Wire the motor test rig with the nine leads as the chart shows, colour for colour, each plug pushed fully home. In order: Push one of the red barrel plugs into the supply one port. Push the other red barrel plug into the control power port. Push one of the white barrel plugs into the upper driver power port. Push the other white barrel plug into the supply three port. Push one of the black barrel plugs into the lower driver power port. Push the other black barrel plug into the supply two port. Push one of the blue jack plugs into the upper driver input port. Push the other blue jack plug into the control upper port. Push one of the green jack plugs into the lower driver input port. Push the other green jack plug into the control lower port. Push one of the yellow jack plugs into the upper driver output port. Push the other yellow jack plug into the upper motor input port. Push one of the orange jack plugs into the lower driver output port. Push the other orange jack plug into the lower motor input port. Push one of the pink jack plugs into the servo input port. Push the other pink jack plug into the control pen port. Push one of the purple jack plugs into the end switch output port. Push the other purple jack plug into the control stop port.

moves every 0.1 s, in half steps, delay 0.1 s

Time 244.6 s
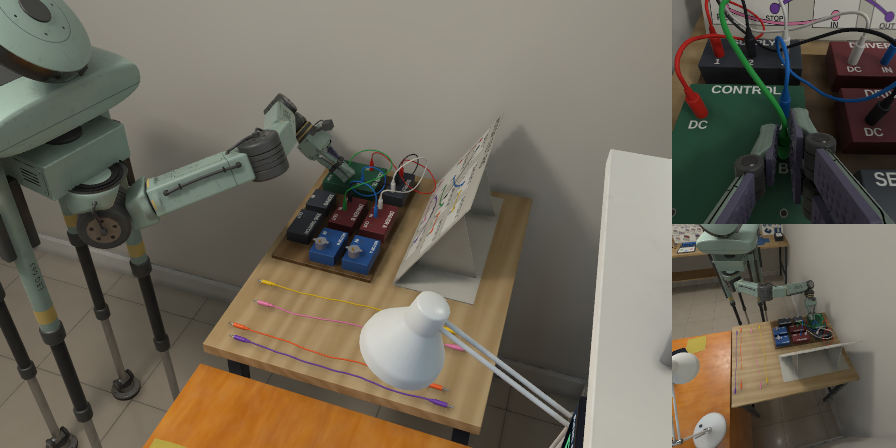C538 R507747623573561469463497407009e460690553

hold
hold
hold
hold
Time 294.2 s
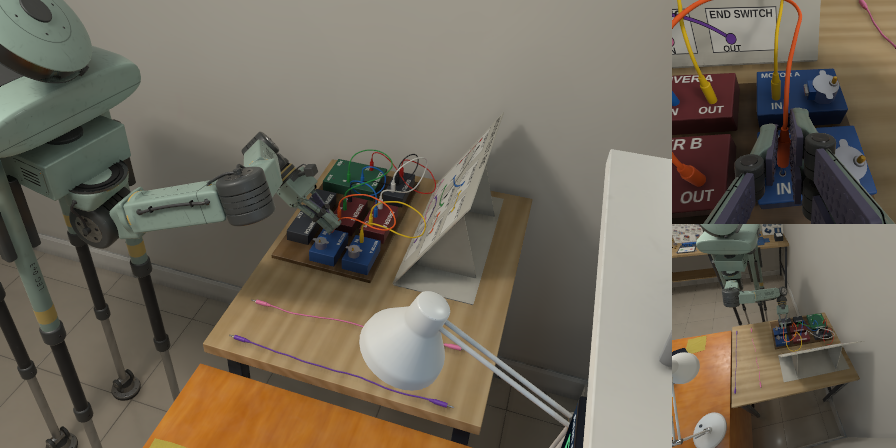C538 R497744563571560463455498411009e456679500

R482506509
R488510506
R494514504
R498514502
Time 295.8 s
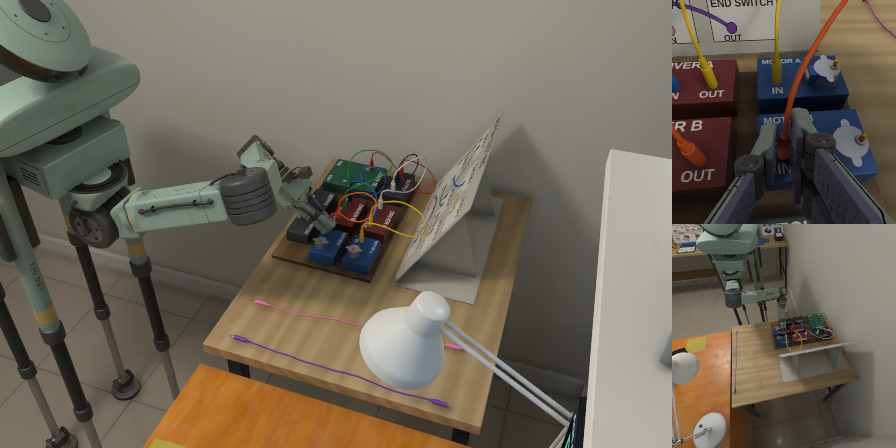C538 R494747565571560463455498411009e458681502

R500506500500500504512
hold
hold
hold
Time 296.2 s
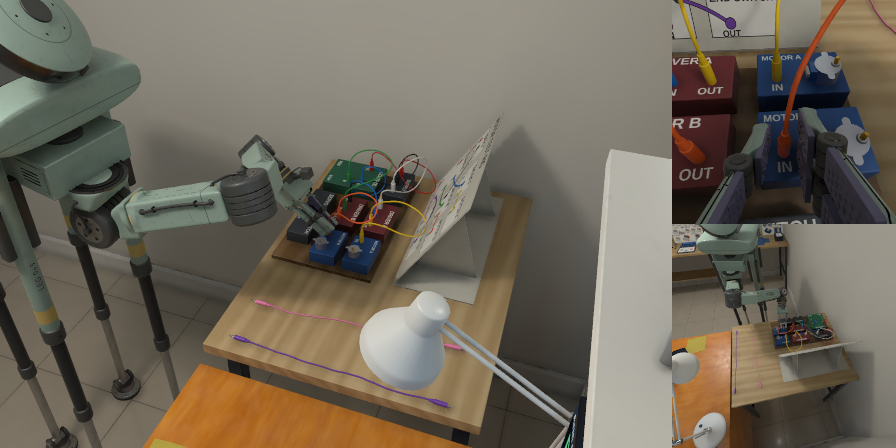C538 R494747565570561463455497411021e458681502

hold
R484484511
R465466519502500502500
R453444522506498512500
R451430518513500526500
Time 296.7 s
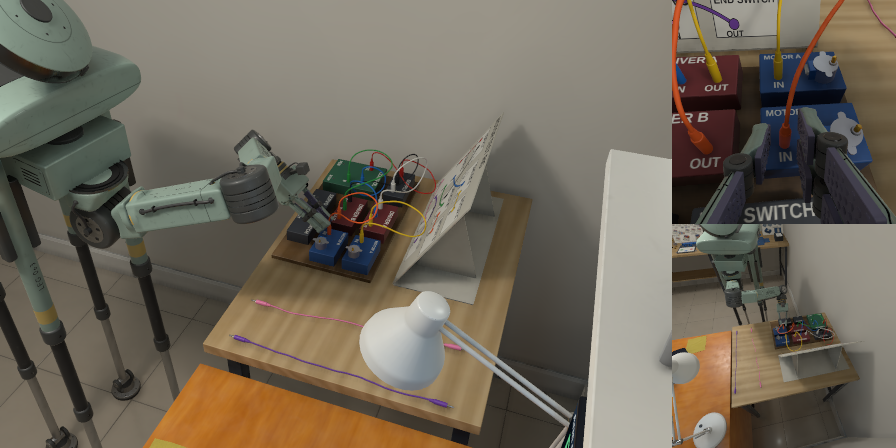C538 R490744567569562464455498411021e458680503

R442416512522500545500
R436406498528500559500
R436414460530498563500e454496406
R443436420528498559500e436502382
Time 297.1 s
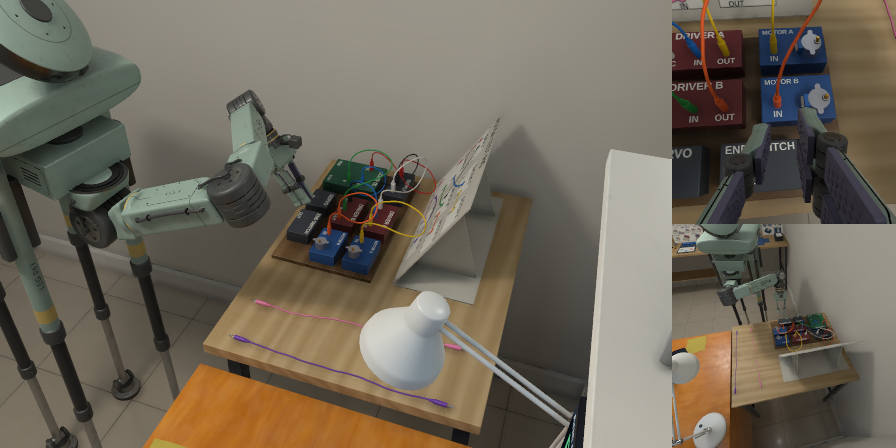C538 R478726569547585475457498410021e453677494

R458466391522498543500e417506373
R473496379513498528500e411518379
R481520371509498520500e400522386
R483536373507498516500e398532400
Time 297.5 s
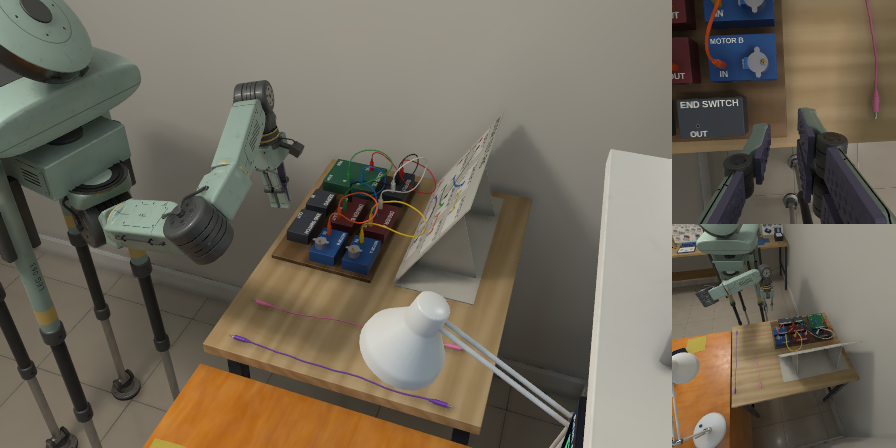C538 R468718548518598491459499409021e437678468

R484550387505498514500e399526420
R482562399505496514500e409538433
R479578411505496514500e414530447
R475590427504498512500e424532459
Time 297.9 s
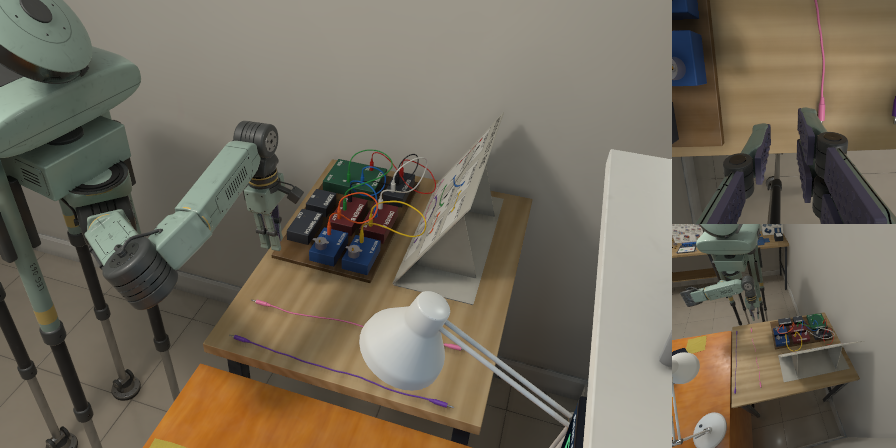C538 R464728523507600497462500408021e415686449

R480586453502498508500e453536474
R489574480502498506500
R496566492
R498558496
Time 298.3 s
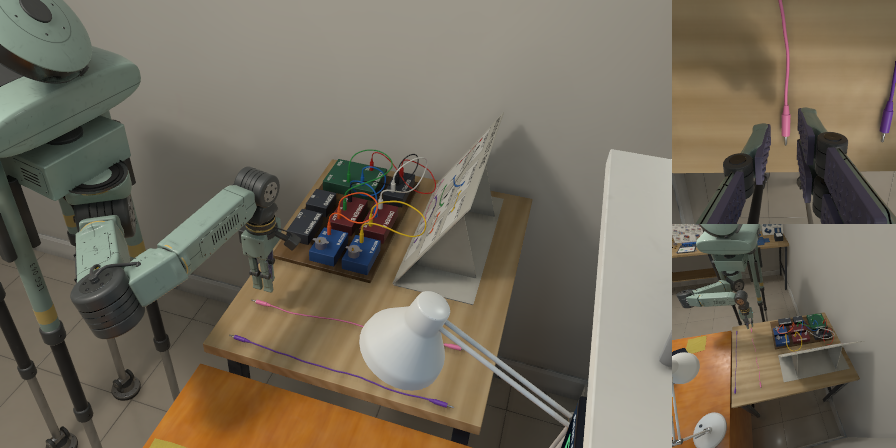C538 R461746512500600500463500407021e404694442

R500534498
hold
hold
hold
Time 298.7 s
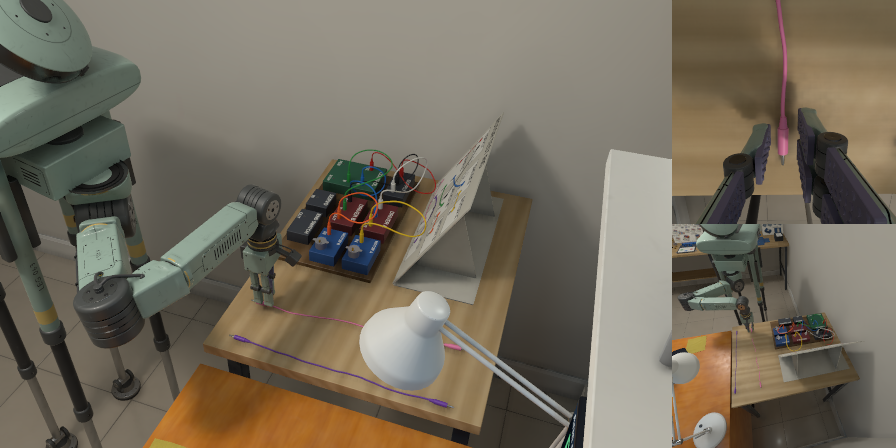C538 R460754512500600500463500407021e404697442

R500514502500502500500
R498530502
R498532502
R500526500
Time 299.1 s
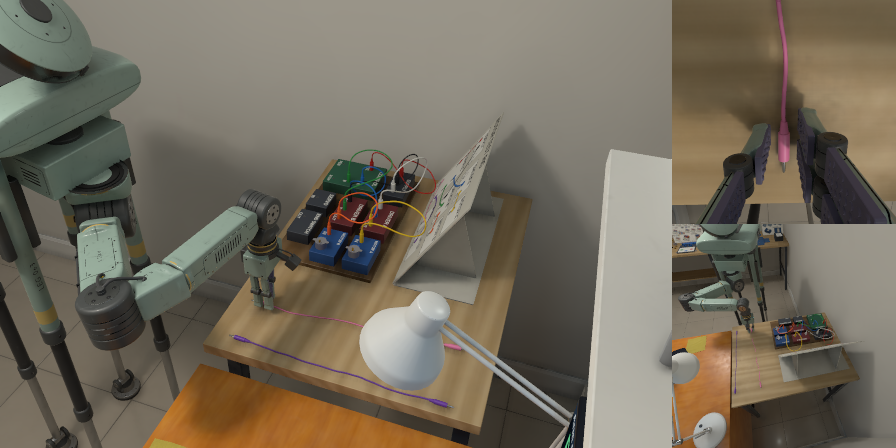C538 R460758512500600500462500407021e404698442

R500516500
hold
hold
R500502500500500500490
R500502500500500500490
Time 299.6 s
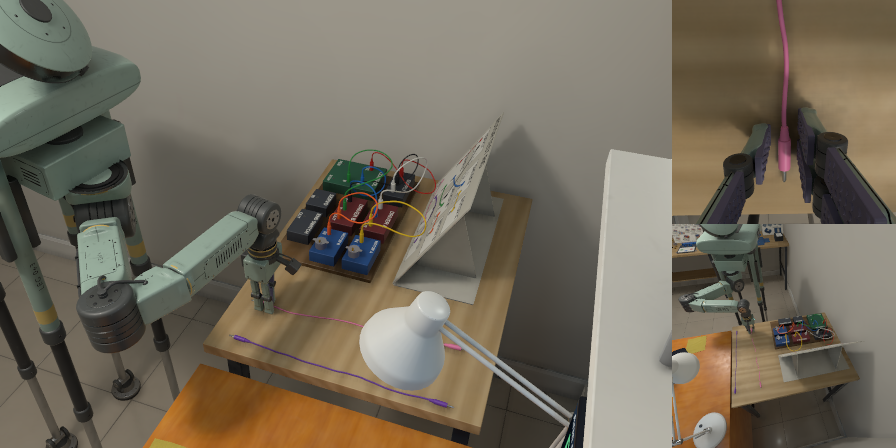C538 R460761512500600500462500407021e404700441

R500502498500500500480
hold
hold
hold
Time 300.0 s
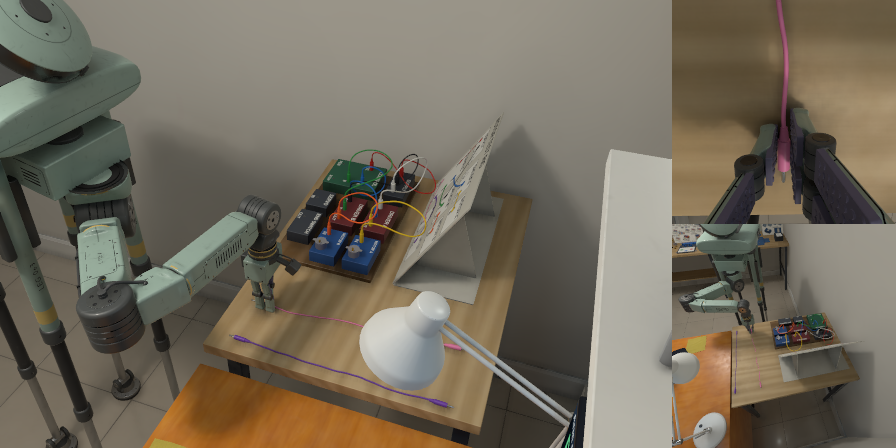C538 R460761512500600500463500407009e404700441

hold
hold
R500474502
R494444504
R477418515498500496500
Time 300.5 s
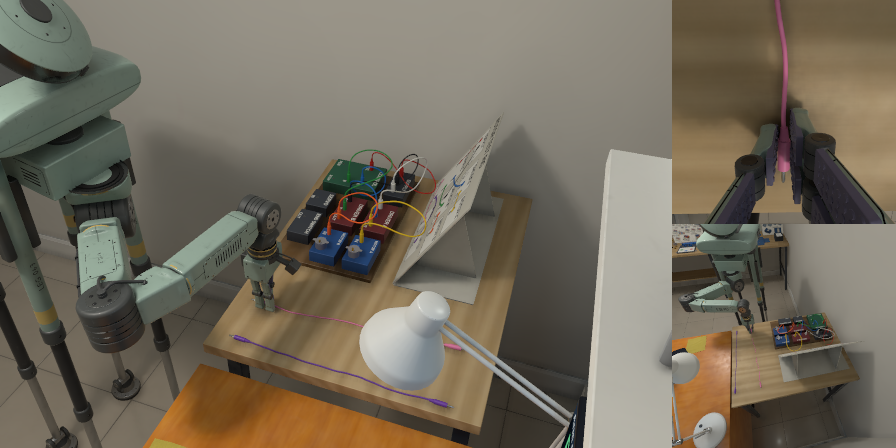C538 R460759512500600500462500407008e404699441

R459406530496502494500e490450504
R446404544496502492500
R444410558494500490500
R453412574491500486500
